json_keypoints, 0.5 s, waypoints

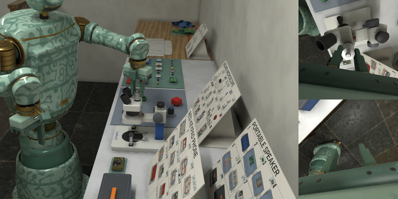R 436 -464 238, 0 0 -100, 0 -100 0, 53. L 524 38 235, 1 1 -100, 100 -3 1, 29. Base. Camera 1117 -1066 826, -39 81 -44, 89 45 3
{"right": {"points": [436.1, -464.0, 357.9, 436.4, -427.5, 237.9, 436.3, -500.4, 237.9]}, "left": {"points": [523.4, 37.6, 355.0, 548.8, 37.8, 235.2, 500.0, 39.1, 234.8]}, "base": [0.0, 0.0, 0.000]}

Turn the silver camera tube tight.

{"right": {"points": [436.1, -464.0, 357.9, 436.4, -427.3, 237.9, 436.3, -500.6, 237.8]}, "left": {"points": [524.0, 37.8, 354.5, 556.8, 37.5, 234.7, 493.0, 39.5, 234.2]}}
